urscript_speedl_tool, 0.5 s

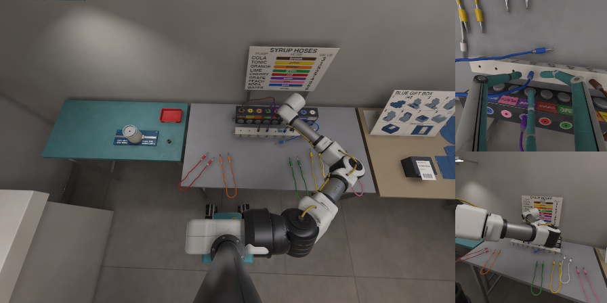R 352 1041 573, 15 98 10, -88 9 46, 48, tips 0 -31 199, 26 15 200, -26 15 200. Base. Head 0 68. Camera 1144, 0 93 37, 100 1 0

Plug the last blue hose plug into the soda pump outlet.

speedl(in_tool([0.069, -0.029, -0.115, -0.87, 0.18, -0.12]), a=5)
rq_move(182)
set_thumb([0.000, 0.000, 0.000])
set_index([0.000, 0.000, 0.000])
set_middle([0.000, 0.000, 0.000])
set_base([0.000, 0.000, 0.000])
set_head([0.00, 0.00])
